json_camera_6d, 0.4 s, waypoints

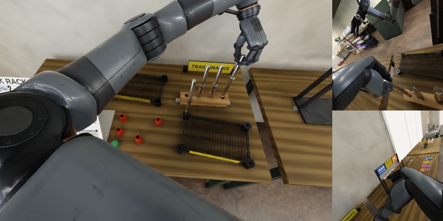R 501 9 269, -26 -40 88, 95 -26 16, 96, tips 17 -13 122, 29 106 123, 6 107 125, -18 107 121. L 273 -183 549, -1 52 86, -56 -71 43, 6, tips 17 -34 123, 24 -54 124, 6 -58 125, -13 -41 58. Base. Camera 643, 0 -53 -85
{"right": {"position": [0.501, 0.009, 0.269], "rotation": [-0.165, -0.877, -0.451, 0.952, -0.260, 0.158], "gripper": 0.096, "thumb": [0.017, -0.013, 0.122], "index": [0.029, 0.106, 0.123], "middle": [0.006, 0.107, 0.125], "ring": [-0.018, 0.107, 0.121]}, "left": {"position": [0.273, -0.183, 0.549], "rotation": [-0.831, 0.473, -0.291, -0.556, -0.714, 0.427], "gripper": 0.006, "thumb": [0.017, -0.034, 0.123], "index": [0.024, -0.054, 0.124], "middle": [0.006, -0.058, 0.125], "ring": [-0.013, -0.041, 0.058]}, "base": [0.000, 0.000, 0.000]}

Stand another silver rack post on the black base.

{"right": {"position": [0.501, 0.009, 0.269], "rotation": [-0.165, -0.877, -0.451, 0.953, -0.260, 0.158], "gripper": 0.096, "thumb": [0.017, -0.013, 0.122], "index": [0.029, 0.106, 0.124], "middle": [0.006, 0.107, 0.125], "ring": [-0.018, 0.107, 0.121]}, "left": {"position": [0.275, -0.196, 0.527], "rotation": [-0.832, 0.472, -0.292, -0.555, -0.714, 0.427], "gripper": 0.000, "thumb": [0.019, -0.058, 0.113], "index": [0.023, -0.044, 0.120], "middle": [0.006, -0.044, 0.118], "ring": [-0.013, -0.042, 0.057]}, "base": [0.000, 0.000, 0.000]}
